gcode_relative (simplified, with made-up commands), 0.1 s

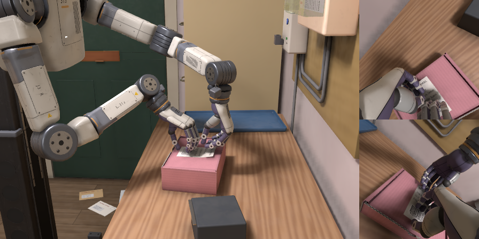R 460 -15 857, 5 -4 -100, 99 -10 5, 26, tips 16 28 124, 21 70 125, 4 69 125, -12 65 122, -28 67 109. L 531 -33 880, -62 7 -78, -78 10 62, 2, tips 15 -40 122, 21 -56 124, 4 -58 124, -13 -59 122, -28 -61 109. Base. Camera 569 -1084 1331, -11 94 -34, 99 10 -2

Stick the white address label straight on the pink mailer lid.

T1 G91 G1 X0.0 Y0.0 Z0.0 A0.0 B0.0 C0.0 S24.1
T2 G91 G1 X-2.0 Y0.1 Z-3.9 A0.0 B0.0 C0.0 S7.2
T2 M100 (thumb) 0.1 4.6 1.6
T2 M100 (index) 0.0 -2.6 0.6
T2 M100 (middle) 0.0 -1.1 0.7
